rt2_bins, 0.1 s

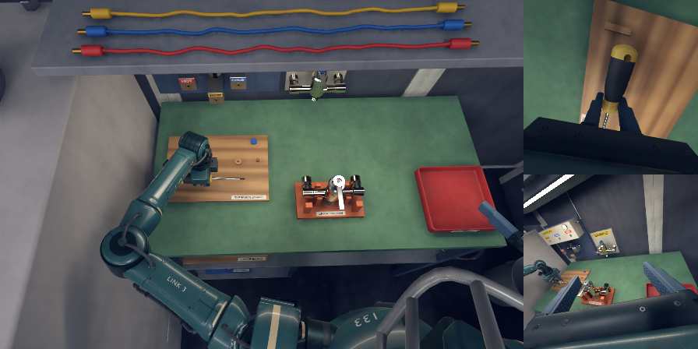R 392 -202 386, 79 54 -29, 53 -84 -12, 110. L 450 477 62, 1 0 -100, 98 20 1, 27. Base. Camera 88 240 994, 40 7 -91, 19 -98 1

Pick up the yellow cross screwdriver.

0 128 128 128 128 128 128 0 128 123 134 128 128 128 255 128 128 128
